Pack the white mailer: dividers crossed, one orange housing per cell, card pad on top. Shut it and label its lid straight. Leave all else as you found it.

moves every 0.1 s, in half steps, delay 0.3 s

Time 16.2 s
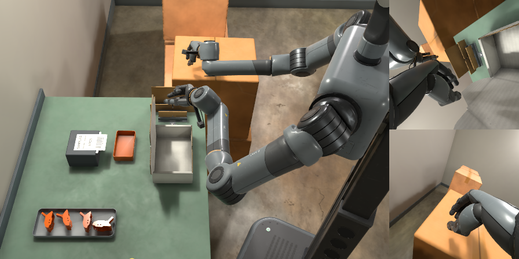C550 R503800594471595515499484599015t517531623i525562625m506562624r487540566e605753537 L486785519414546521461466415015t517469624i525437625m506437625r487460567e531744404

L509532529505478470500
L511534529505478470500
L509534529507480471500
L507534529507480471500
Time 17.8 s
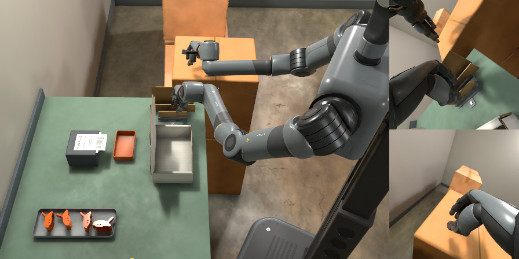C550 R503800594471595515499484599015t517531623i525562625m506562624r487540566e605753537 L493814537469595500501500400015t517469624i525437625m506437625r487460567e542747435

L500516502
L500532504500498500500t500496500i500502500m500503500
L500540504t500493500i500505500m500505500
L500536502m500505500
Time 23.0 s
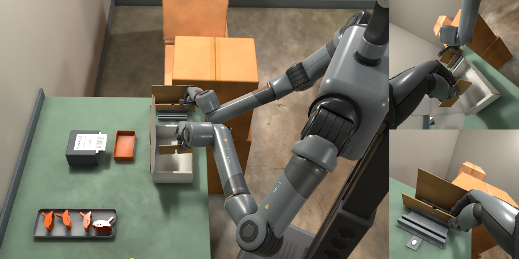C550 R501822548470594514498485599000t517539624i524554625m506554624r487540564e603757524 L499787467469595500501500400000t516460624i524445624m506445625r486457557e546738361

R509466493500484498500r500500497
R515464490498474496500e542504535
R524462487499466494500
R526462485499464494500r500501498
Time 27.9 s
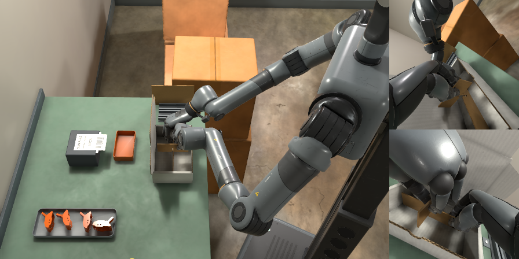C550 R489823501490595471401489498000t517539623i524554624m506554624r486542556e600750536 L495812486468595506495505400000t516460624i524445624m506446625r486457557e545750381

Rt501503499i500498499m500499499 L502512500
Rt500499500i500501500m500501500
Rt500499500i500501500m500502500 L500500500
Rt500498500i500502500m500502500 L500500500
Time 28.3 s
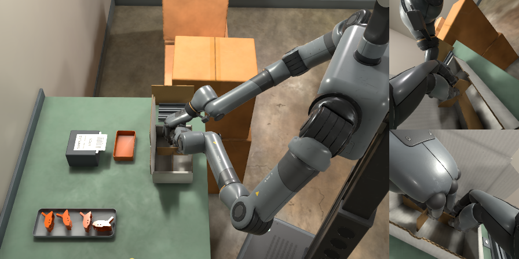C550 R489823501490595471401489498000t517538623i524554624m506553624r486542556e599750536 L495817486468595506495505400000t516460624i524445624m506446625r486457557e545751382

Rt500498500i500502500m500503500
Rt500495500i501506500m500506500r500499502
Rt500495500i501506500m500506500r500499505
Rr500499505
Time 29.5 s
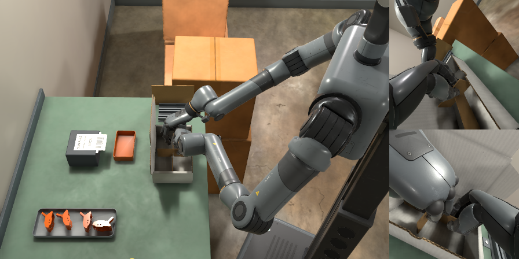C550 R489823501490595471401489498015t517531624i525562624m506562624r487540566e599750536 L495820486469595506495505400000t516460624i524445624m506446625r486457557e545751383

L500510504t500497499i500502499m500502499
Lt500501500i500499500m500499500
Lt500501500i500499500
Lt500502500i500498500m500498500
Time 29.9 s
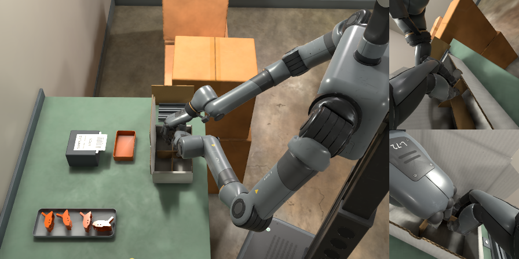C550 R489823501490595471401489498015t517531624i525562624m506562624r487540567e599750536 L495823487469595506494505400000t516460624i524445624m506445625r486457557e545752385

Lt500502500i500498500m500497500
Lt500506500i501495500m500494500r500501501
Lt500507500i501495500m500494500r500501505
Lt500505500r500503507
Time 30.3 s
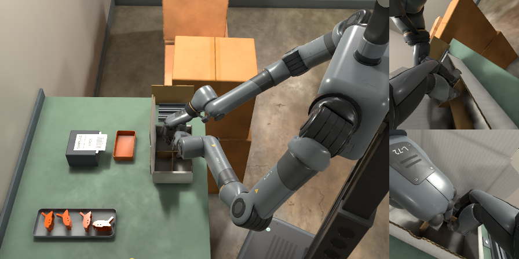C550 R489823501490595471401489498015t517531624i525562624m506562624r487540567e599750536 L495823487468595507494505400003t516462624i524443624m506444625r486457557e545752385

Lr500502507
Lr500501505
Lr500500503
hold
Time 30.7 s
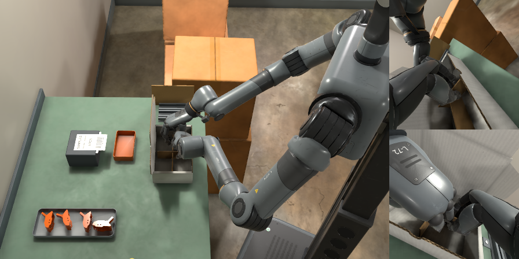C550 R489823501490595471401489498015t517531624i525562624m506562624r487540567e599750536 L495823487468595506494505400014t516469624i525438624m506438625r487459562e545752385

Lr500500501
hold
R500496500 L502496500
R501478506 L508476499
R505458513 L515456496
R506446519500500502500 L521444492500496502500
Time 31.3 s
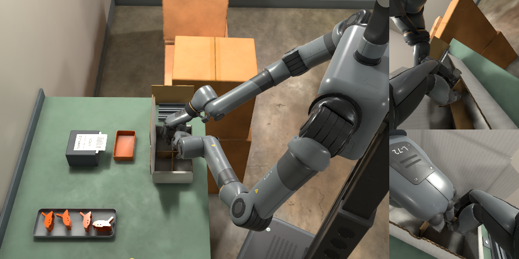C550 R489823501490595471401489498015t517531624i525562624m506562624r487540567e600750536 L495823487468595506494505400015t516469624i525438624m506437625r487460566e545752385

R508438519500500504500 L530440485501492506500
R509424523501498510500e527484545 L547444463505488513500
R511410525502498516500e537484549 L559446442510484521500
R515404526504498521500 L563452427517488524500
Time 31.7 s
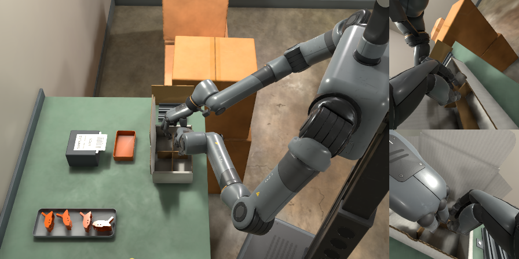C550 R489814504489595471401488498015t517531624i525562624m506562624r487540567e603749543 L498814486467594506496505400015t516469624i525437624m506437625r487460566e549752379

R519404524503498525500 L562456421526494523500
R522410519505498529500 L558458416528504517500
R525422511506496533500 L552460417525510509500
R529448497506492533500 L542466432520512502500
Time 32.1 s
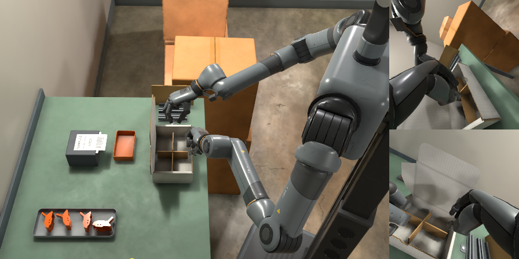C550 R492794510477594473403475496015t517531624i525562624m506562624r487540567e613746552 L510802473453588512504515401015t516469624i525437624m506437625r487460566e573752362

R536472482508490533500 L532474451514512498500
R553490462511488529500 L517486476508508497500
R567496443513484524500 L505496493
R576488436516482520500
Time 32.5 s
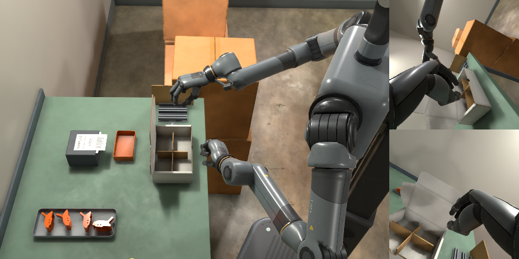C550 R497779510457587476412453491015t517531624i525562624m506562624r487540567e626750551 L520794458450581530496532405015t516469624i525437624m506437625r487460566e583736345

R578478437518484518500
R580472437518488518500
R575470440518490520500
R562474453512494518500
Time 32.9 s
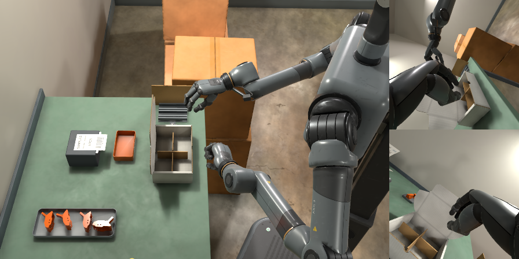C550 R512776499444580480423441475015t517531624i525562624m506562624r487540567e642754545 L522792456452581533494535406015t516469624i525437624m506437625r487460566e583734344

R544478467507496513500
R522488482503498506500
hold
hold
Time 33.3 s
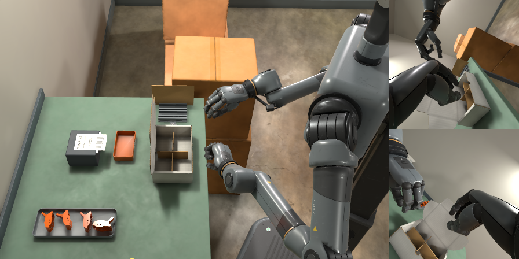C550 R526769488435574485434434464015t517531624i525562624m506562624r487540567e656756537 L522792456452581533494535406015t516469624i525437624m506437625r487460566e583734344

R498500502
hold
B501500496
B502500490
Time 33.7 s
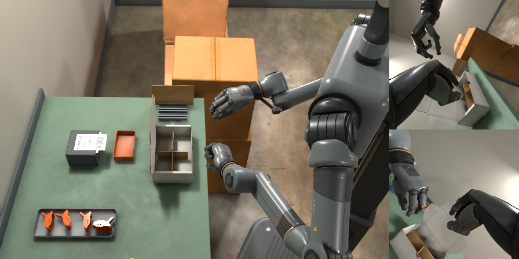C550 R528768486433573486435434463015t517531624i525562624m506562624r487540567e656756536 L521792456452581533494535406015t516469624i525437624m506437625r487460566e583734344

B503500482
B504500474
R500500502 B505500467
R502500502 L500500502 B506500461
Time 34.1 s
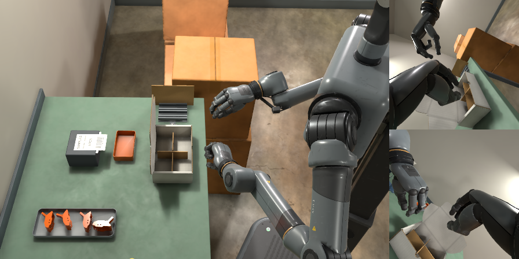C550 R528768488433573487434434464015t517531624i525562624m506562624r487540567e658756536 L521792458452581534493535407015t516469624i525437624m506437625r487460566e580734346

B507500455
L502500502 B508500449
B509499443
B511499438
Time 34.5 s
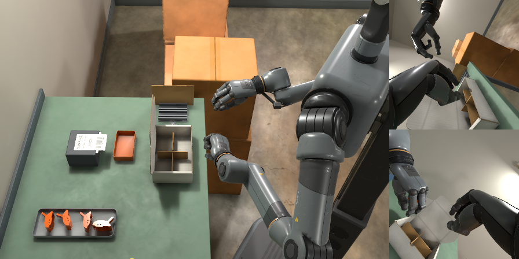C550 R531768499432573494431434471015t517531624i525562624m506562624r487540567e666756533 L521792470456581539483535408015t516469624i525437624m506437625r487460566e566734353

R500500502 B511499434
B512499431
B512499427
R502500500 B513499423
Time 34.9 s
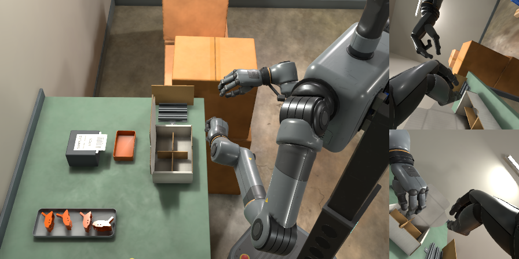C550 R538768517432573506427434484015t517531624i525562624m506562624r487540567e677756526 L523792490463581546467535412015t516469624i525437624m506437625r487460566e546735368

B513499419
B513499418
B513499417
B514499416
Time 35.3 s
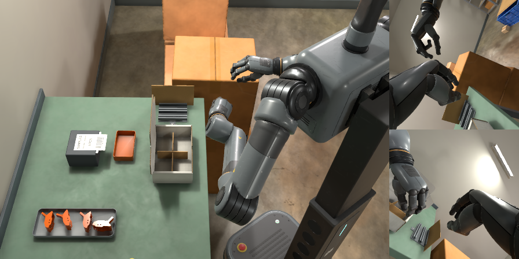C550 R552768538435573521425434501015t517531624i525562624m506562624r487540567e690756515 L531792515475581553448535422015t516469624i525437624m506437625r487460566e525735391

B514499415
B514499416
B514499417
B513499419
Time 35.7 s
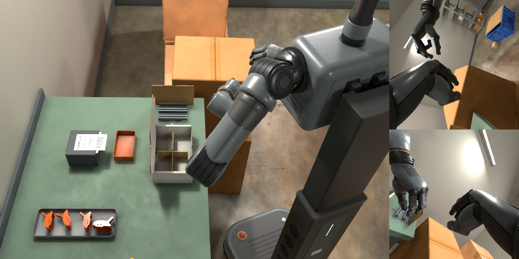C550 R572768557442573536428434519015t517531624i525562624m506562624r487540567e700756500 L546792540489581557430535437015t516469624i525437624m506437625r487460566e510735421

B513499423
B512499426
B512499428
B511499431
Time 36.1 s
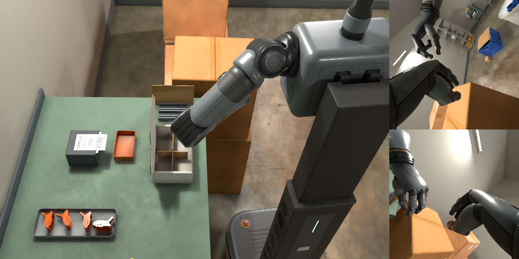C550 R596768571453573549435434537015t517531624i525562624m506562624r487540567e706756484 L567793560503581558417535457015t516469624i525437624m506437625r487460566e502735454

B511499437
B510499444
B509499448
B507499454
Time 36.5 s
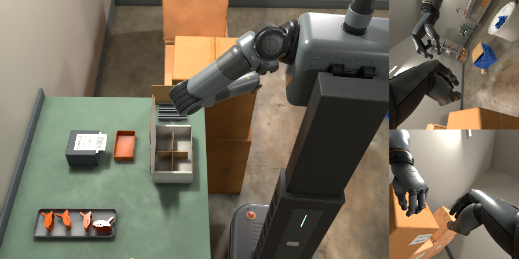C550 R619768577465573558444434550015t517531624i525562624m506562624r487540567e707756469 L588793573516581556409535475015t516469624i525437624m506437625r487460566e502735482

B506499460
B505499467
R498500500 B505499473
L498500500 B504499480
